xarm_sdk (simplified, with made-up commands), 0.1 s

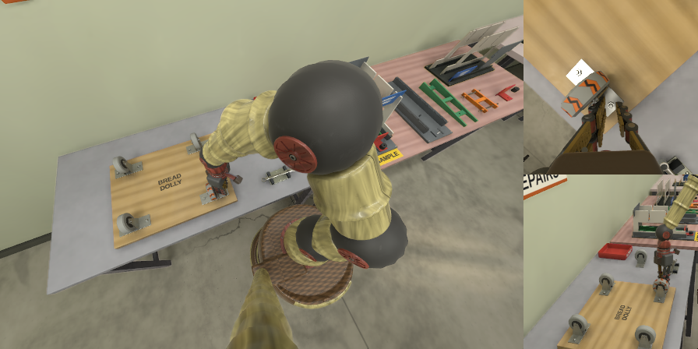R 348 258 59, 0 8 -100, 80 -59 -5, 20. Camera 33 176 800, 41 -13 -91, -29 -96 0
arm.set_servo_cartesian([347.9, 257.7, 58.6, -177.1, -3.8, 53.3])
arm.set_gripper_position(131)

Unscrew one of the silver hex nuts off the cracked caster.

arm.set_servo_cartesian([347.8, 258.1, 48.9, -177.1, -3.9, 53.3])
arm.set_gripper_position(132)
